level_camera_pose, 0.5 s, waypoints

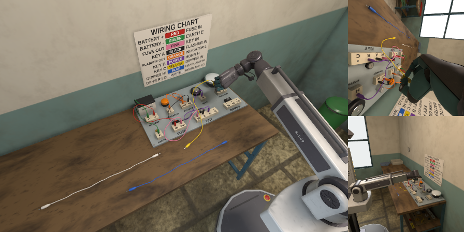R 203 625 742, -62 65 44, -54 6 -84, 0, tips 20 37 104, 20 57 104, 7 32 70, -8 29 64, -17 31 56. Base. Camera 841, -2 76 65, 100 3 0
R551656435438565544446506416000t500500500i500500500m500500500r500500500l500500500 B500500500

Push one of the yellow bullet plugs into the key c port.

R551643435t500507496i501494497l500500501
